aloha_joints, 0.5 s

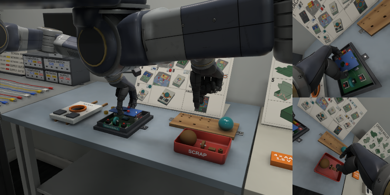R joints 97 100 -87 133 74 -57 45, 370 -294 153, 0 0 -100, 100 0 0, 12, tips 15 28 124, 15 66 126, 6 44 74, -10 40 66, -21 39 59. L joints 13 82 -99 107 46 -90 97, 425 -7 57, -5 4 -100, -100 -1 5, 58, tips 15 -10 124, 24 -83 125, 7 -83 125, -10 -43 56, -22 -42 51. Torso joints 517. Base. Camera -270 -466 382, 83 45 -32, 48 -88 0
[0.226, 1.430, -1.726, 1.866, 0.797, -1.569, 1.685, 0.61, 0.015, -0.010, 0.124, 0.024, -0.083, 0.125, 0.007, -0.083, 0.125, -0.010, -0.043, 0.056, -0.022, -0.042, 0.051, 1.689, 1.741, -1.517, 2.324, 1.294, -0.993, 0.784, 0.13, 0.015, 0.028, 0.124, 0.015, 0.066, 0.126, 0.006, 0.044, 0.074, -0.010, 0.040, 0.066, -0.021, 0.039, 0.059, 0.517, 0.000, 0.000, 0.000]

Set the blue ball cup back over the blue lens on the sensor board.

[0.223, 1.402, -1.778, 1.846, 0.756, -1.529, 1.708, 0.63, 0.015, -0.008, 0.124, 0.024, -0.084, 0.125, 0.007, -0.084, 0.125, -0.010, -0.043, 0.056, -0.021, -0.042, 0.052, 1.689, 1.739, -1.521, 2.324, 1.288, -0.991, 0.786, 0.13, 0.015, 0.027, 0.124, 0.015, 0.066, 0.126, 0.006, 0.043, 0.074, -0.010, 0.040, 0.066, -0.021, 0.039, 0.059, 0.519, 0.000, 0.000, 0.000]
